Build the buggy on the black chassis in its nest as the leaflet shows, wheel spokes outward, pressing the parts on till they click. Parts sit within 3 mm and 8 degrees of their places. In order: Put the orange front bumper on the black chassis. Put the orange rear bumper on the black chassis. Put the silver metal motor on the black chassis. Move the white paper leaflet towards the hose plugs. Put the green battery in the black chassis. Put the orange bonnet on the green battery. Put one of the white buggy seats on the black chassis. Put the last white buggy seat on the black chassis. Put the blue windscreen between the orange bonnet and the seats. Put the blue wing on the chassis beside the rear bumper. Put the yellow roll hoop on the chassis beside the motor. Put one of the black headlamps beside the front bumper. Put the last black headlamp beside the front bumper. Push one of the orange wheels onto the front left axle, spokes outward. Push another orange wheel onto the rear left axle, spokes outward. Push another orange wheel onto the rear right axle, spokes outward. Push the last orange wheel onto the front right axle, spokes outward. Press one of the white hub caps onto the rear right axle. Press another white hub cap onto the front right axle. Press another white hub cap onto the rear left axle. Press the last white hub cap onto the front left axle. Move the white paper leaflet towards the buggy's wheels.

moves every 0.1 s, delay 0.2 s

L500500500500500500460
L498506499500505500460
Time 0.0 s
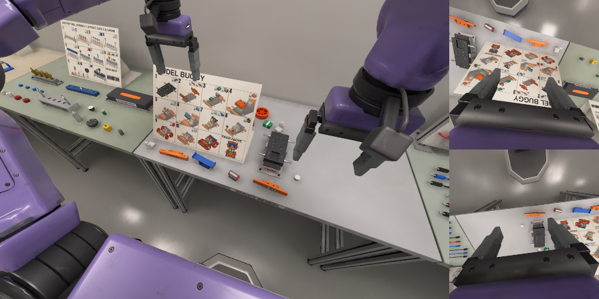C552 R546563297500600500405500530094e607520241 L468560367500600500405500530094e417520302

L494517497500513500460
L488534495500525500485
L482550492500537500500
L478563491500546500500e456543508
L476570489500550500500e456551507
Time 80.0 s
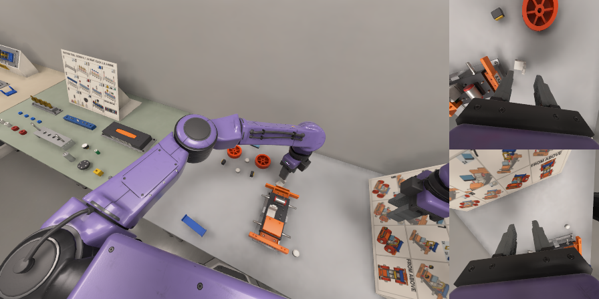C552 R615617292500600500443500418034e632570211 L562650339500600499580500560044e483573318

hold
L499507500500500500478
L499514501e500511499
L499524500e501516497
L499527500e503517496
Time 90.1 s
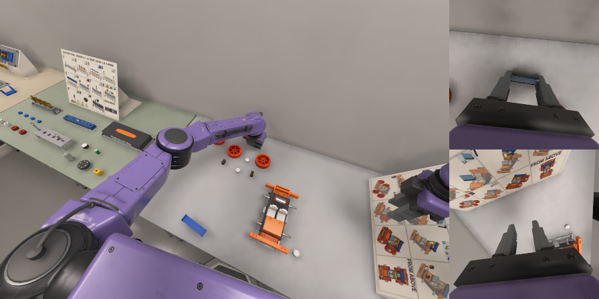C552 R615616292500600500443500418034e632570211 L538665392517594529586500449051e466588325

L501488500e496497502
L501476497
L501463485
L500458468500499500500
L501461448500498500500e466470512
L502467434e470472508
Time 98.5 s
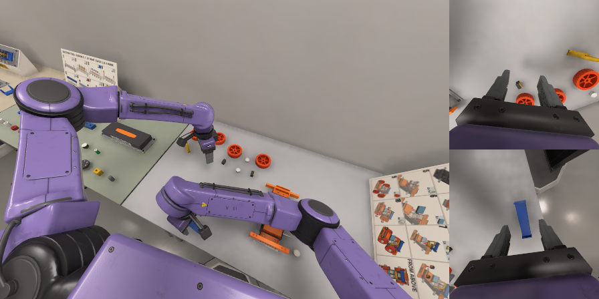C552 R473648294500600500443500418060e554609283 L482643359500600500462500592059e415552323

hold
hold
R500505500500500500478
R500511499e500510493
R500519499e499517488
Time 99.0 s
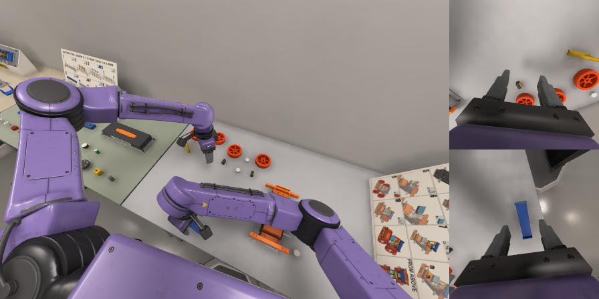C552 R473649294500600500443500418046e555609283 L482643359500600500462500592059e415552323

R500522499e499518487
R500520499
R500515500
R500508500
R500504500500500500462
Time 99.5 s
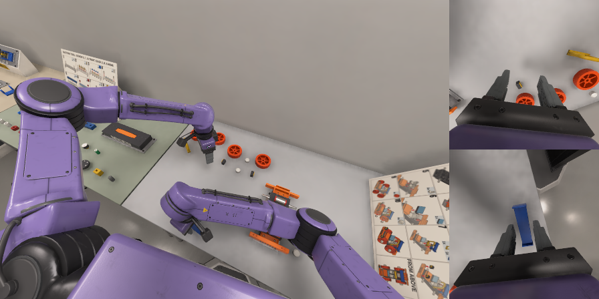C552 R473657293501600500443500418038e554616279 L482644359500600500462500592059e415553323

hold
hold
hold
hold
hold
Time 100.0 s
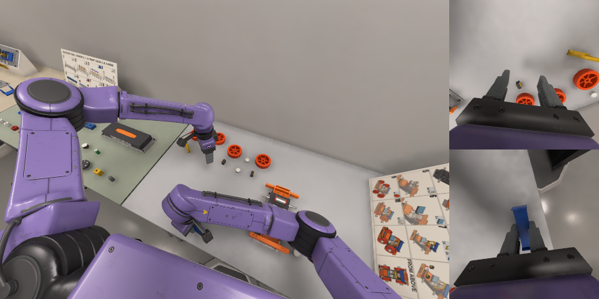C552 R473659293501600500443500418023e554616278 L482644359500600500462500592059e415553323

R500489500
R503477501
R517465505500499501500
R535462510500498500500
R552463515499497500500
R562466518499496499500
R567470519499496499500
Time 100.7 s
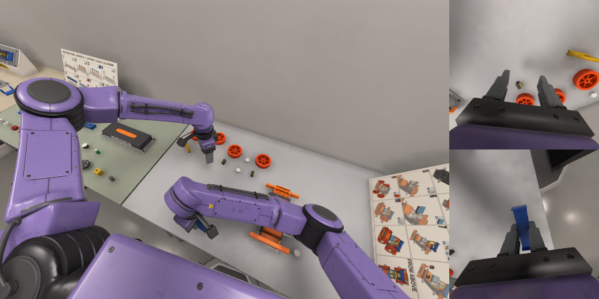C552 R483645296500600500445500417023e564610283 L482644359500600500462500592059e415553323

R569473520500495499500
R569476520500495499500
R570478520499495499500
R571480520499496498500
R572482521499496498500
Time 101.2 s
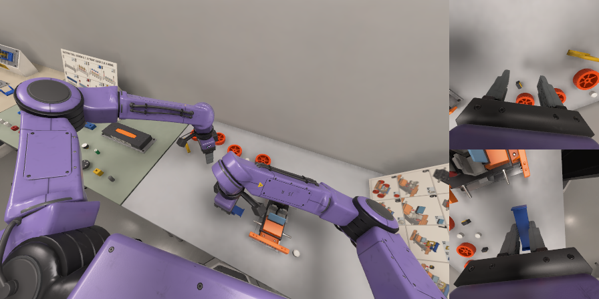C552 R513633305500600500451500413023e590601280 L482644359500600500462500592059e415553323

R572486521500496499500
R570491521500495499500
R562501518500496499500
R550511515500497499500
R530519508
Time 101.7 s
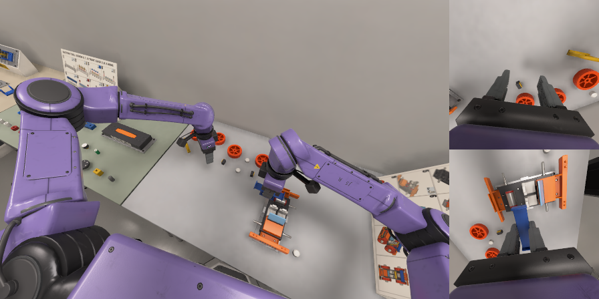C552 R541627313500600500457500410023e611593268 L481644359500600500462500592059e415553323

R514521504
R503515501
hold
hold
R499500499
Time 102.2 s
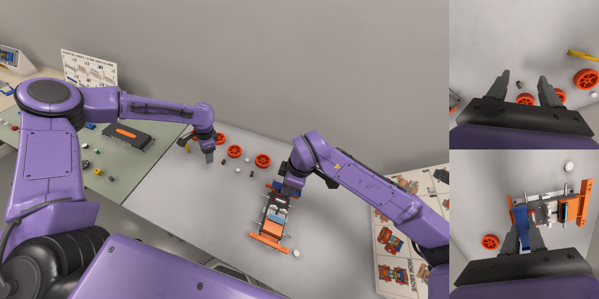C552 R552634317501600500458500409023e614595263 L481644359500600500462500592059e415553323

hold
R500501499
R500506500500499500500
R500512501
R500517501
R500517500
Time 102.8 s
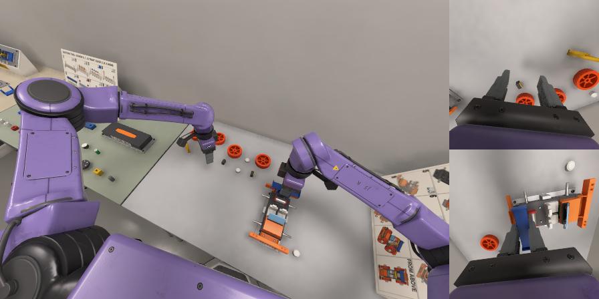C552 R552637317501600500459500409023e614596263 L482644359500600500462500592059e415553323

R500514500
R500509500
R500507500
R500508499
R500509499
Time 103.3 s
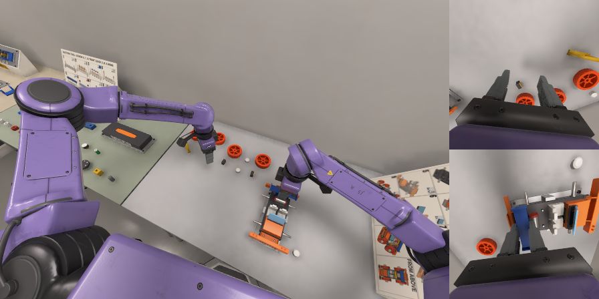C552 R552642317501600500459500409023e613599262 L481644359500600500462500592059e415553323

R500510500
R500512500
R500514500
hold
R500513500
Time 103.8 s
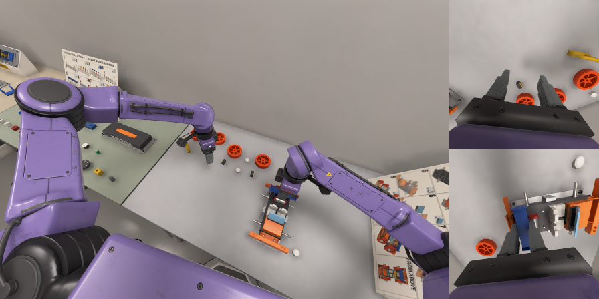C552 R552643317501600500459501409023e613600262 L482644359500600500462500592059e415553324

R500509500
R500505500
R500503500
R500501500
hold
hold
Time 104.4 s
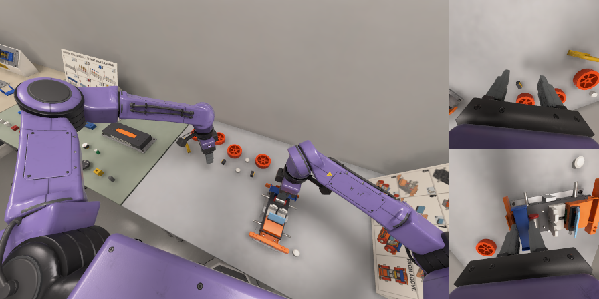C552 R552643317501600500459501409023e613599262 L481644359499600500462500592059e415553323

R500501500499500500510
R500501500499500500507
hold
hold
hold
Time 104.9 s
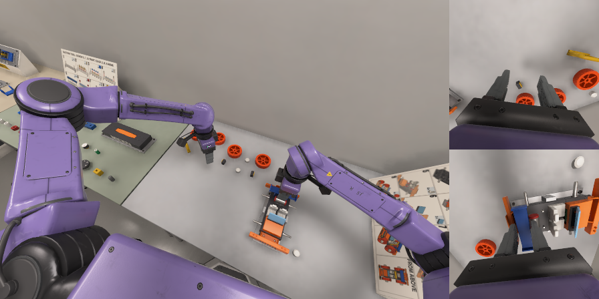C552 R552643316501600499459500409030e613600261 L481644359500600500462500592059e415553323

hold
R500489500 L493498508500500500535
R502477501501499501500 L484495517
R511467508502496504500 L471492531
R524466516503491508500 L462490541
R540480527504484513500 L455490550e487510496
R551497534505479517500 L453492552
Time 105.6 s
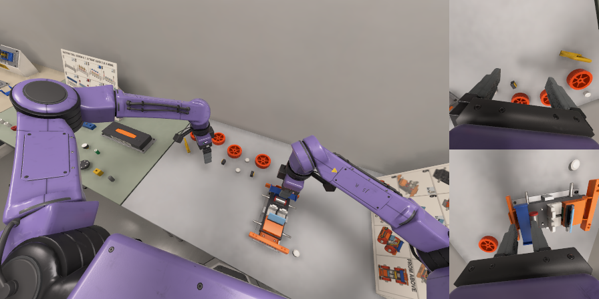C552 R555634319497600501463500407030e616595261 L473641368500600500462500592094e412553321

R557514536504477520500 L457500547
R557520535503478520500 L464508539
R550522531502480518500 L478516524
R542522526502483515500 L489519512
R530519519501488511500 L498515503
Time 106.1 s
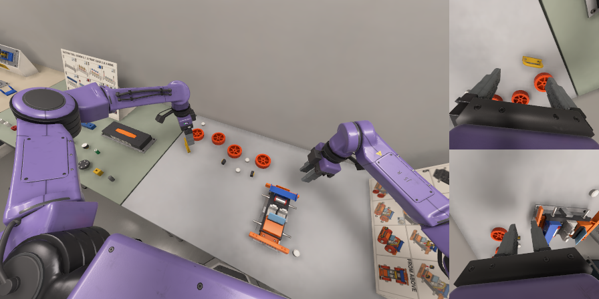C552 R576636332471596501493499400030e620595254 L456641386500600499462501592094e411558322

R521516512500492507500 L500508500
R511510506500496503500
R504505502
hold
hold
